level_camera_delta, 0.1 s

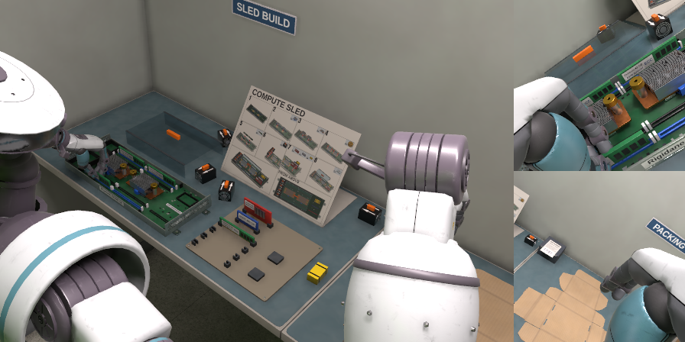R 266 602 614, 0 100 0, 67 0 75, 119, tips 21 -14 152, 30 130 154, 6 130 155. L -487 1095 1423, 6 100 7, -67 9 -74, 0, tips 21 -48 152, 33 -68 154, 10 -68 154. Base. Camera 1133, 1 60 80, 100 -2 0

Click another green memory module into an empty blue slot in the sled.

R500500500t500500500i500500500 L500497500500500500500t504473488i498513495m498515493 B500500500
